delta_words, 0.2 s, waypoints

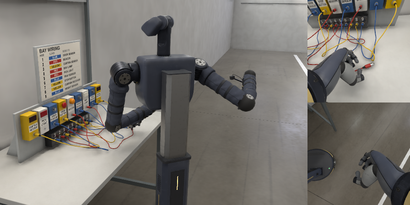R 554 595 1853, -24 84 -49, 17 53 83, 11, tips 17 29 106, 18 65 108, 7 43 74, -10 41 66, -22 39 59. L -127 764 1959, -8 88 46, 99 0 17, 10, tips 17 -29 107, 17 -65 108, 7 -43 74, -10 -40 66, -21 -39 59. Base. Camera 803, 1 29 96, 100 -2 0

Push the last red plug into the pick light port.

R right 0 open 1t500500500i500500500m500500500r500500500l500500500 L left 1 down 4 away 5 tipaway 0 open 1t500501499i500500500m500499500r500500500l500500500
